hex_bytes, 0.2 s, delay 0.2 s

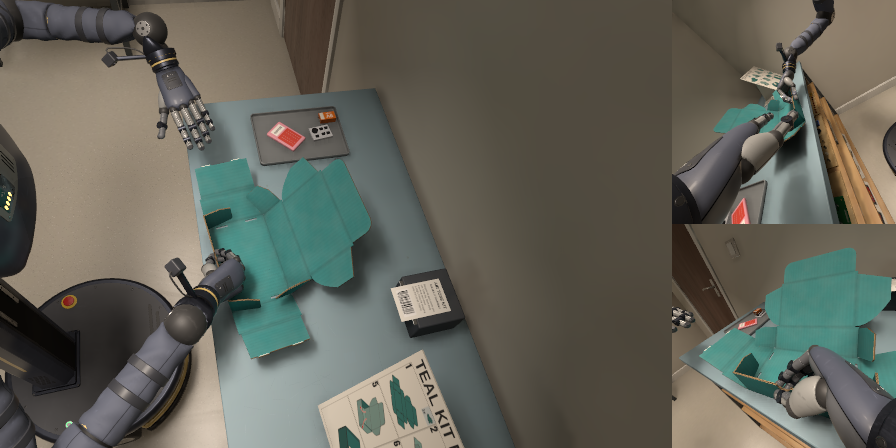R -129 959 447, -34 64 68, 89 0 45, 0, tips 15 40 123, 21 52 125, 4 52 125, -12 52 120, -27 50 109. L -233 903 741, 20 96 -21, -46 27 84, 40, tips 70 -90 83, 26 -142 99, 4 -148 107, -16 -139 104, -36 -117 93. Camera 1873, 12 86 49, 99 -14 0

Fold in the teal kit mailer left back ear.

800800800800800800FFF800800800800800800800800800800800800800800800800800800800800800FFF7A988B8A08178CA8B2805B8587C826A7B8AD835942895
